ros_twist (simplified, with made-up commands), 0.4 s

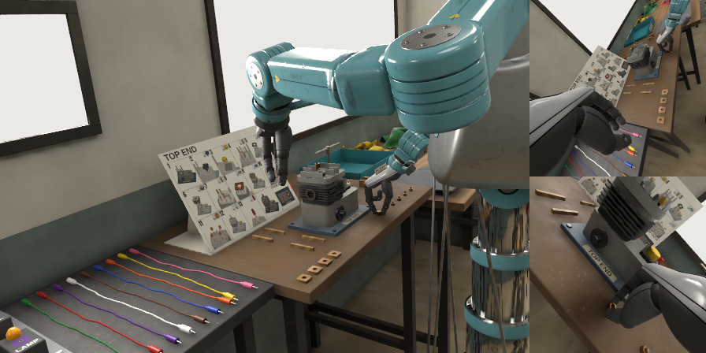R 304 -260 16, 0 0 -100, 100 -9 0, 1, tips 15 34 124, 16 57 125, 6 44 66. L 391 269 276, 0 0 -100, -57 82 0, 18, tips 15 -30 124, 21 -63 126, 4 -63 126. Base. Camera 85 1021 498, 39 -88 -26, -92 -38 -10

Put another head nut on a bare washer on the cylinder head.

right_twist: {linear: {x: 0.000, y: 0.000, z: 0.142}, angular: {x: 0.00, y: 0.00, z: 0.00}}
right_gripper: {position: 0.000}
right_thumb: {thumb_x: 0.000, thumb_y: 0.000, thumb_z: 0.000}
right_index: {index_x: 0.000, index_y: 0.000, index_z: 0.000}
right_middle: {middle_x: 0.000, middle_y: 0.000, middle_z: -0.006}
left_twist: {linear: {x: 0.000, y: 0.000, z: 0.000}, angular: {x: 0.00, y: 0.00, z: 0.00}}
left_gripper: {position: 0.019}
left_thumb: {thumb_x: 0.000, thumb_y: 0.000, thumb_z: 0.000}
left_index: {index_x: 0.000, index_y: 0.000, index_z: 0.000}
left_middle: {middle_x: 0.000, middle_y: 0.000, middle_z: 0.000}
cmd_vel: {linear: {x: 0.000, y: 0.000}, angular: {z: 0.000}}
